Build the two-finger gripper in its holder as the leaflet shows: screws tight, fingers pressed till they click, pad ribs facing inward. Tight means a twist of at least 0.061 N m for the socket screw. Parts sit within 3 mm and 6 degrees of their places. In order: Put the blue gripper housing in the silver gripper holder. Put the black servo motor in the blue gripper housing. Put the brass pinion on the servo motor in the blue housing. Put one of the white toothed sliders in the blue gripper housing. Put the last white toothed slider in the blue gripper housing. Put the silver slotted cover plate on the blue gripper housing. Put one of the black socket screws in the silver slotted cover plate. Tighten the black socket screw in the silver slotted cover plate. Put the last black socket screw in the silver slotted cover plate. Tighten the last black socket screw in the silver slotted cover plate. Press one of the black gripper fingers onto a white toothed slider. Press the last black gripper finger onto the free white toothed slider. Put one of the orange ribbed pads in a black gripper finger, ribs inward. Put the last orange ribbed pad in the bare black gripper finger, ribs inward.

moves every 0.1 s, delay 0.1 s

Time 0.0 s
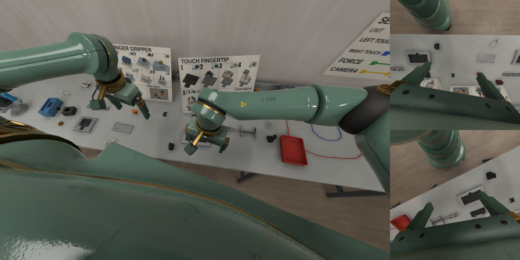C562 R511614295500600500407500536110e582549285 L446600323500600499407500537110e378544296 E521561

hold
R503499501
R514497507500502499500
R532492517499505497500
R553484526499508496500 L501499499
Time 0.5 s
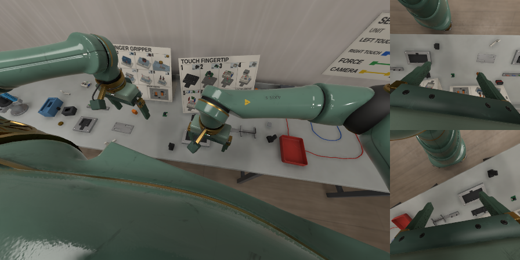C562 R515614297501600500407501538110e584548285 L446600323500600499407500537110e379545296 E521561

R569476531499510496500
R578468530499512497500
R583460526500513499500
R580456519501513501500
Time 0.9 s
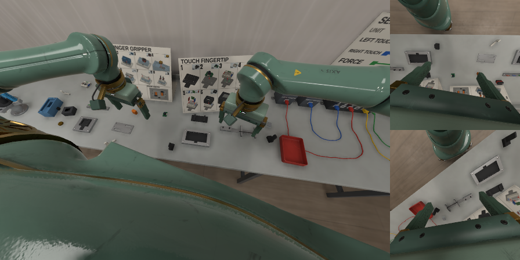C562 R544603310506600497415506552110e601538278 L446600323500600499407500537110e378544296 E521561

R569458511501512503500e539470462
R557462505502510503500
R540471502502507503500
R522482500501504502500
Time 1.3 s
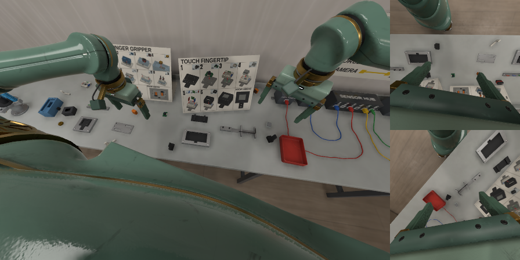C562 R571586314501600500424501565110e618526262 L446600323500600499407500537110e378545296 E521561

R509493500
hold
hold
hold
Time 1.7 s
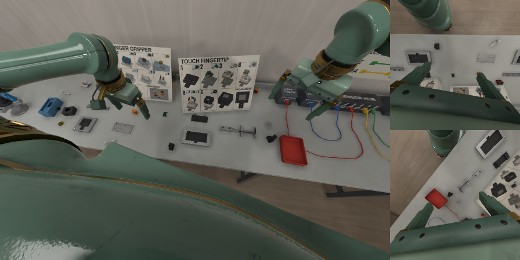C562 R575583314499600500425500566110e621524258 L446600323500600499407500537110e379545296 E521561

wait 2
R499502500 L500502500
R499506500e500502501 L500506500e500504501
R500512500e500507501 L500512500e500508501
R500518500e501513501 L500517500e500512501
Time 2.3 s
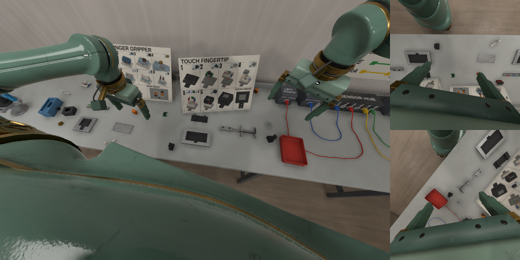C562 R574584314500600500425500566110e621524258 L446601323500600499407500537110e379545296 E521561

R501522500e502517502 L500522500e500514501
R500522499e502518502 L500522499e500515502
R500520500e502519502 L500521500e500516502
R500520500e502520503 L499520500e500516502
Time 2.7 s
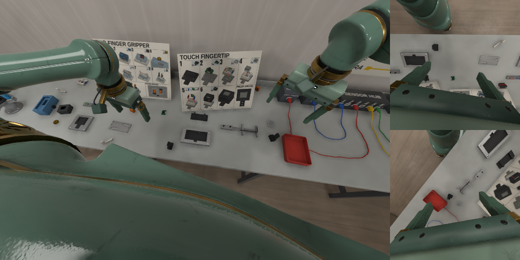C562 R574586313500600500425500566110e621523257 L445603321500600499407500537110e378543295 E521561

R500522500e502521503 L500521500e500517502
R500523499e503522503 L500522499e500518502
R500522500e503522503 L500522500e500517502
R500522500e503523504 L500522500e500516502
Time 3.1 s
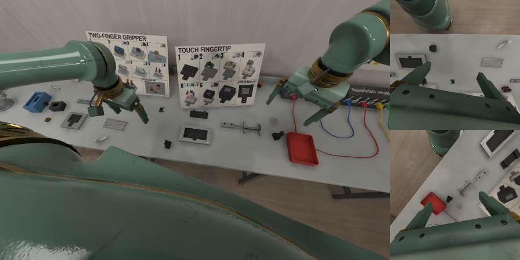C562 R573585310500600500425500566110e621522256 L444602319500600499407500537110e377541293 E521561

R500521500e503522504 L500521500e500516503
R500521500e503522504 L500521499e500515503
R500523499e504523504 L500523499499500500500e500516503
R500524499e504524504 L500525501e501519504
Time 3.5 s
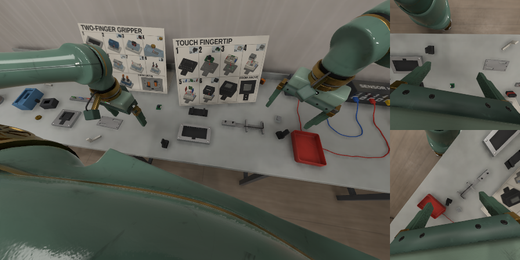C562 R572585307500600500425500566110e621522254 L443602316500600499407500537110e376538291 E521561

R500523500e504523504 L500526501498500501500e501522505
R500521500e503522505 L500526501e502522506
R500521500e504521505 L501526501498500501500e502523506
R500521499e504522505 L501526501498500501500e503523507
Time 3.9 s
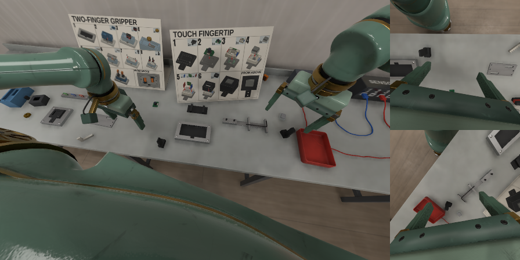C562 R570585304500600500425500566110e622522252 L442603313499600497407500537110e375537290 E521561

R500518499e504520504 L501523501498500501500e502520506
R500512499e503516503 L500517501e501515505
R499506499e502510502 L500510500499500500500e500509502
hold
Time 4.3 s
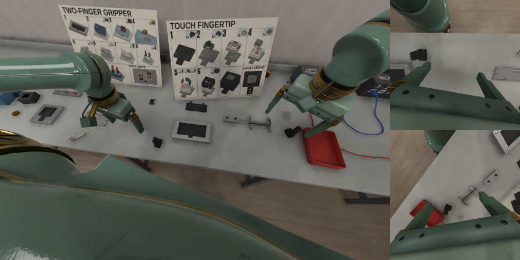C562 R569584300500600500425500566110e622522250 L440604310498600494407500537110e375537289 E521561

hold
hold
R500501499
hold
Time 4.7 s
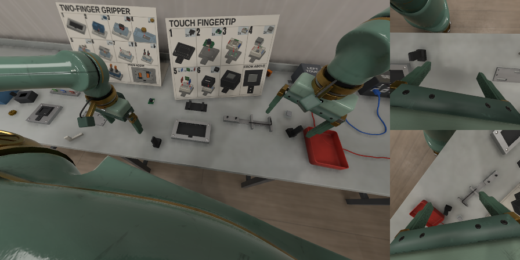C562 R569583300500600500425500566110e622521250 L440603310498600494407501537110e374536289 E521561

E493496
E472483
E444465
E423453
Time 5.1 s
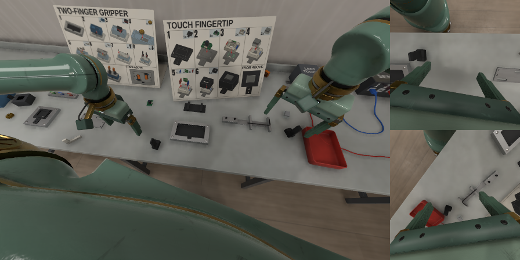C561 R567583301500600500423500564110e621522254 L438604308498600494406501534110e373536285 E519560

E424453
E445466
hold
hold
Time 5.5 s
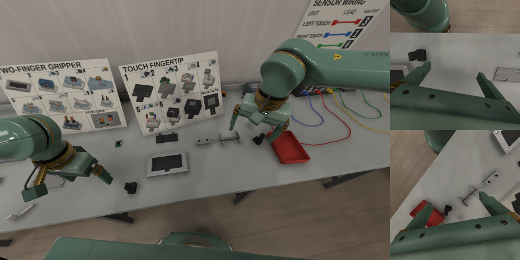C550 R544587315500600500408500539110e610525285 L419607283500600493400501505110e363540242 E502550

hold
hold
hold
hold
L502498506500500500468
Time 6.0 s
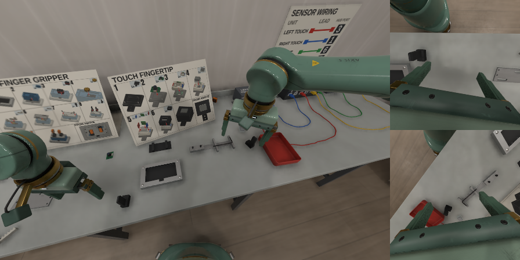C549 R540587316500600500406500535110e608525290 L417608279501600493400501501110e363540235 E500548

L504496516501499500500
L508495533501498500500
L511496547502496501500
L514496555503495501500
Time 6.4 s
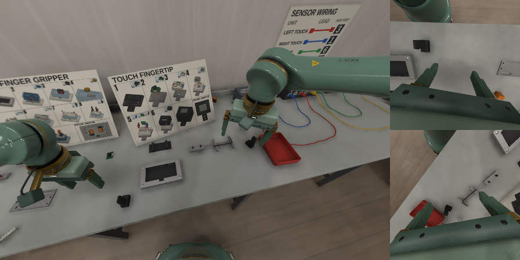C549 R540587316500600500406500535110e608525290 L419606289501600494400501499078e364549241 E500548

L515495558503495501500
L515494557503495501500
L514495554503495500500
L510496541503497500500
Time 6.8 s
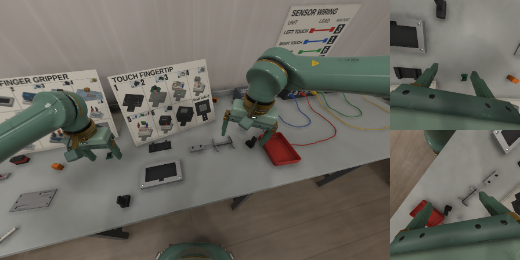C549 R540587316500600500406500535110e608525290 L425604312500600498400500492078e374563261 E500548

L506498526
L502498512
L501499503501499500500
hold
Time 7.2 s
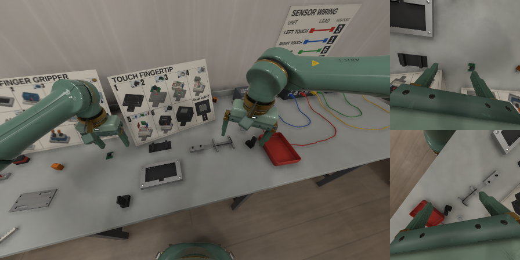C549 R540587316500600500406500535110e608525290 L427603322500600499401500490078e380565270 E500548

hold
hold
B500502500
B499506501
B498510502
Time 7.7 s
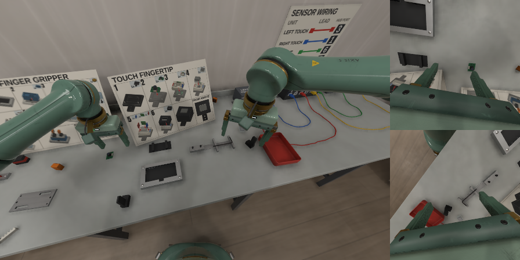C549 R540587316500600500406500535110e607525290 L428603322500600500401500489078e380565270 E500548

B497514503
B496519503
B495523504
B495526504
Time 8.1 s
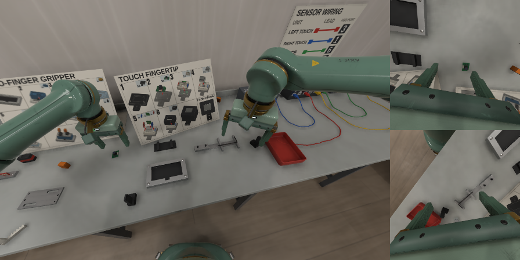C549 R540587316500600500406500535110e607525290 L427603322500600500401500489078e380565270 E500548

B494530505
B494534506
B493538507
B492542507
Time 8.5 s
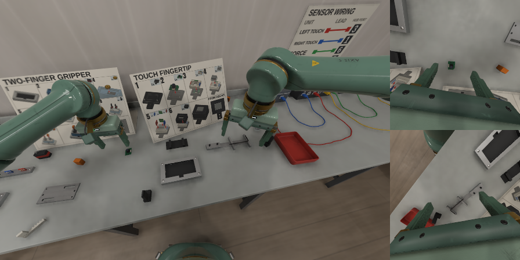C549 R540587316500600500406500535110e607525290 L427603322500600500401500489078e380565270 E500548

B491544507
B491547508
B490549509
L499500500 B490551509
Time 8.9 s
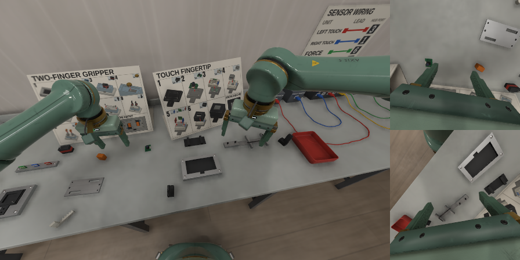C549 R540587316500600500406500535110e607525290 L427603322500600500401500489078e380565270 E500548

B489554509
B489557509
L499500499 B489557510
B488559510
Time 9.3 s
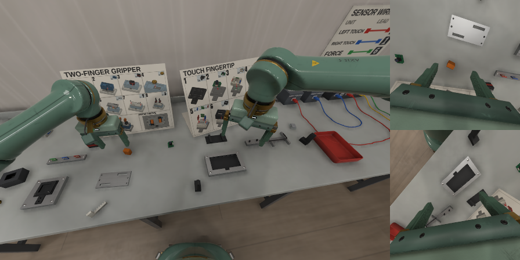C549 R540587316500600500406500535110e608525290 L427604322500600500401500489078e380565270 E500548

B488559510
B488561510
B488560511
B488560510
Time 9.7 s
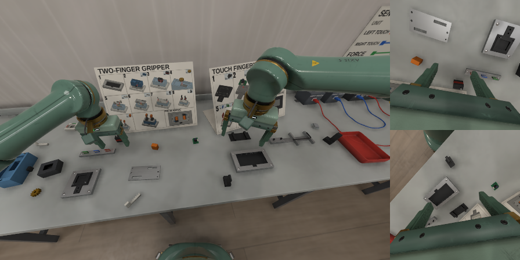C549 R540587316500600500406500535110e604525290 L428604322500600500401500489078e377565269 E500548

B488560510
B488558510
B488559510
B489557510
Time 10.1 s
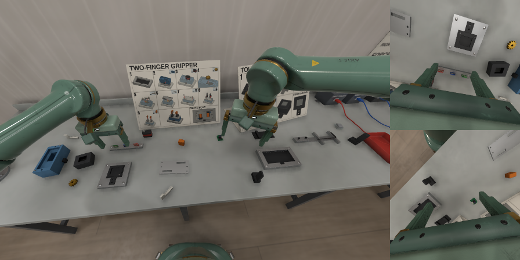C549 R540587316500600500406500535110e607525290 L427604322500600500401500489078e380565270 E500548

B489555510
R501500500 B490552509
B490550508
B490549508
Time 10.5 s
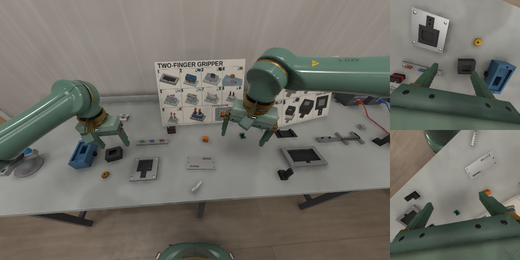C549 R540587316500600500406500535110e608525290 L428604322500600500401500489078e380565270 E500548

B491545508
B492543508
B492539507
B493537506
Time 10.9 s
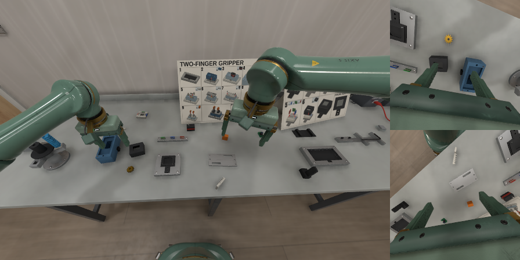C549 R540587316500600500406500535110e608525290 L428604322500600500401500489078e380565270 E500548

B494532505
B494529505
B495525505
B496521504
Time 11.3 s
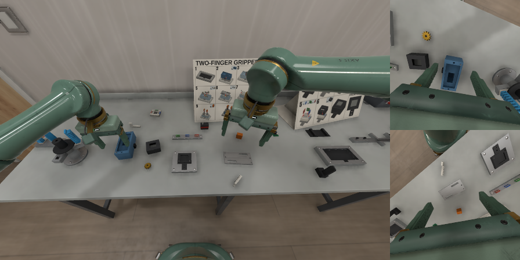C549 R540588316500600500406500535110e608525290 L428604322500600500401500489078e380565270 E500548

B497517503
B497513502
B498509501
hold
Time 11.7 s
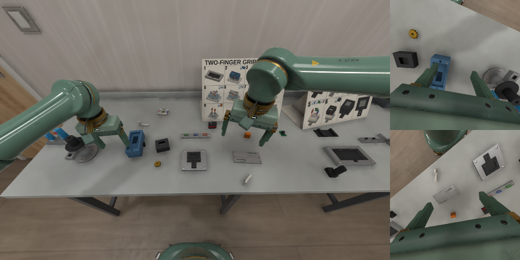C549 R540587316500600500406500535110e608525290 L428604322500600500401500489078e380565270 E500548

hold
hold
hold
hold
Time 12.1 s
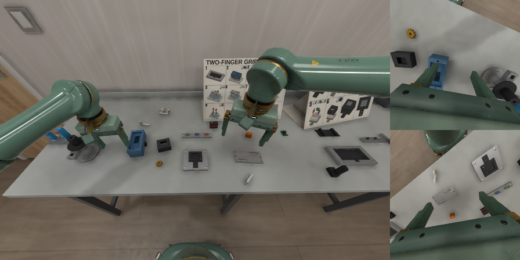C549 R540588316500600500406500535110e607525290 L427604322500600500401500489078e380565270 E500548

hold
hold
L503500504
L506501510
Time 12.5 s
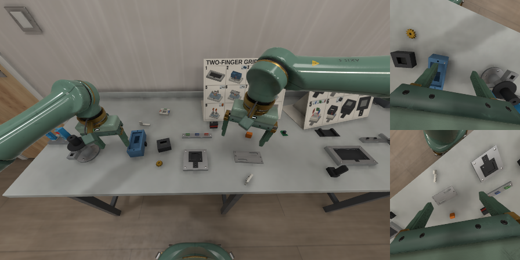C549 R540587316500600500406500535110e608525290 L427604322500600500401500489078e380565270 E500548

L512502519500499500500
L516503527
L517503527
L514503523500499500500
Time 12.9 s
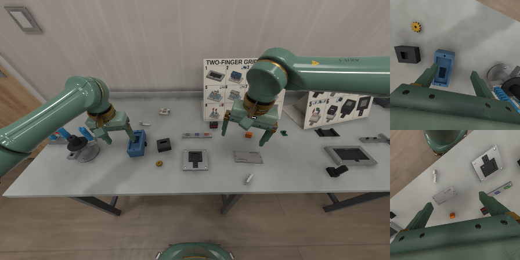C549 R540587316500600500406500535110e608525290 L432605330500600500401500488078e386566276 E500548

L510501516
L506501509
L503500504
L501499501501500500500
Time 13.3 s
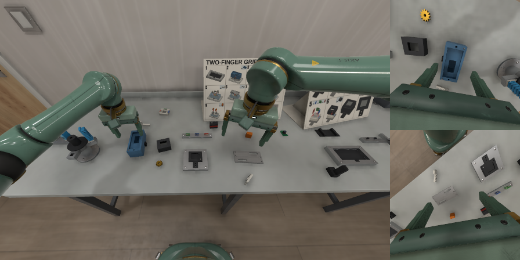C549 R540587316500600500406500535110e608525290 L436606337500600499401500487078e392567282 E500548

hold
hold
hold
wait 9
L501507500e504508499
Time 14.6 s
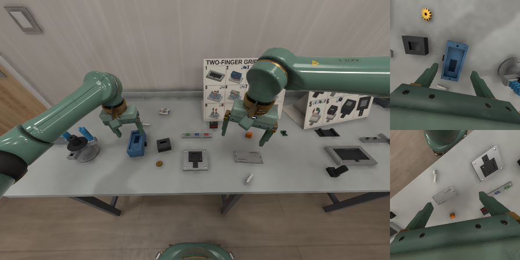C549 R540587316500600500406500535110e608525290 L437605337500600500401500487078e393567282 E500548

L503514500e506513498
L503518500e506514497
L502518500
L501520499
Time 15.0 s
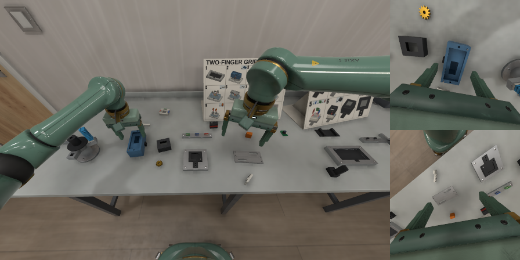C549 R540588316500600500406500535110e608525290 L438611338500600500401500487078e395573281 E500548

L501520499
L500514500
L500508500
hold
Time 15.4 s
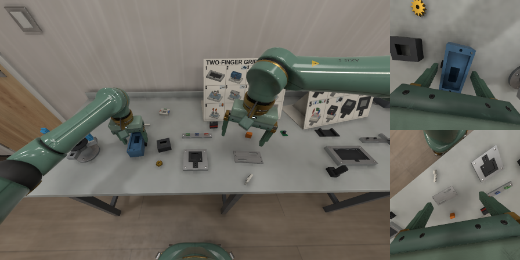C549 R540588316500600500406500535110e608526290 L438618338500600500401500487078e396576280 E500548

hold
hold
L500500499500500500460
L500500499500500500460
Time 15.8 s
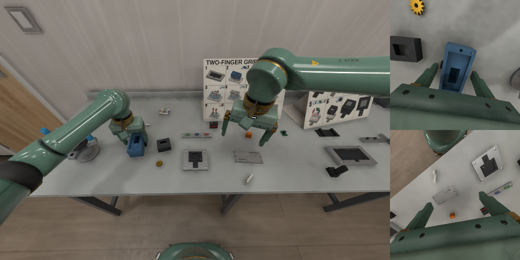C549 R540588317500600500406500535110e608526290 L438619338500600500401500487078e396577280 E500548

L500499499500500500460
L500499499500500500490
L500499500500500500490
L500499500500500500490
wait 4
R492501499500500500460 L500491499
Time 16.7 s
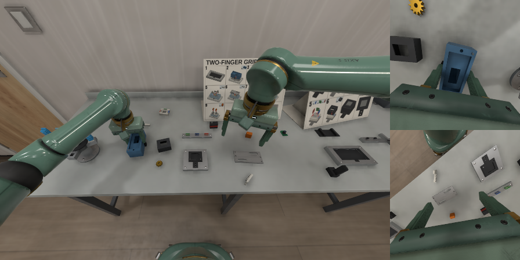C549 R540588316500600500406500535110e608526290 L438619338500600500401500487056e396577280 E500548

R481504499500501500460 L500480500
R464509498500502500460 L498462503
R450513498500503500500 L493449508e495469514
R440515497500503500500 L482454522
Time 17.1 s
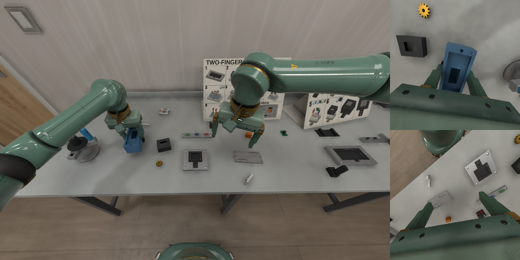C549 R526591316500600499407501537110e596528297 L437605339500600500401500487056e394568283 E500548

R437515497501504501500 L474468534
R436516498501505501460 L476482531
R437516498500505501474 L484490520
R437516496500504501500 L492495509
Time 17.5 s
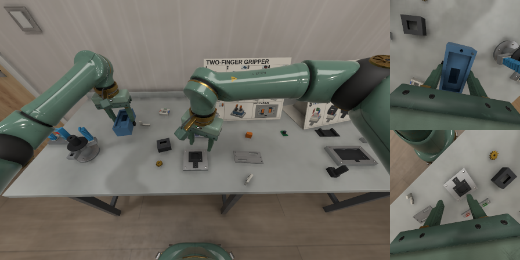C549 R503597315501600499409501542044e578531304 L428597350501600499401500487056e396562288 E500548

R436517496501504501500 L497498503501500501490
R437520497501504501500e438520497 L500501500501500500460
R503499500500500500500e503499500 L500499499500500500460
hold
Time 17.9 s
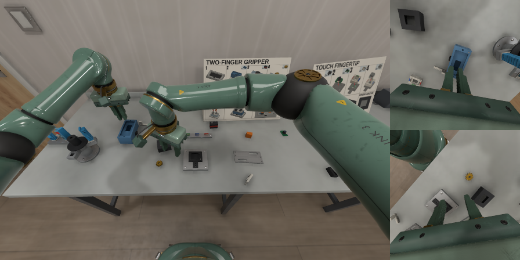C549 R479604314501600499412501547044e552537305 L427596352500600500401500487000e398561289 E500548

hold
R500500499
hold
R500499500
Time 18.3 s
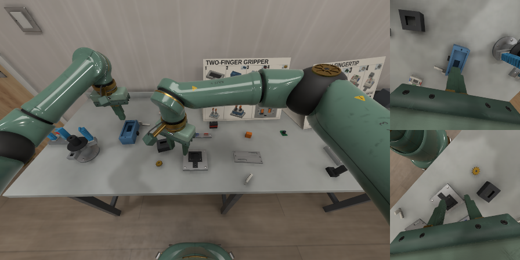C549 R487602315501600499411501546044e559535306 L427596352500600500401500487000e398561289 E500548

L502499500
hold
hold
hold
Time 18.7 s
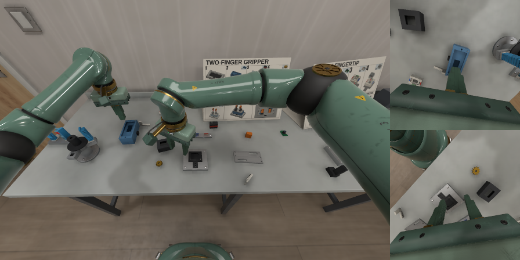C549 R487602315501600499411501546044e559535306 L427596352500600500401500487000e397561289 E500548

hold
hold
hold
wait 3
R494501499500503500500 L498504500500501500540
